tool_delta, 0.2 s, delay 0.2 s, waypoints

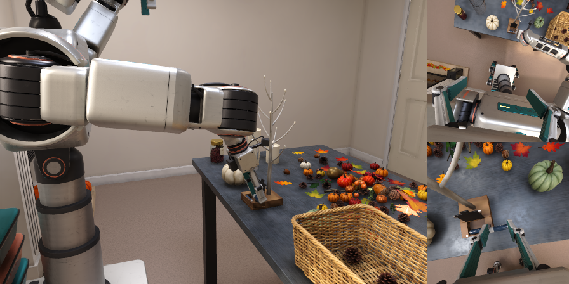R 144 457 997, 37 92 13, 32 1 -95, 49. L -196 -124 1042, 0 100 0, 30 0 -95, 144. Camera 528, 0 27 96, 100 1 0

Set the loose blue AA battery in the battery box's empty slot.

R507435497500514499494 L500500500
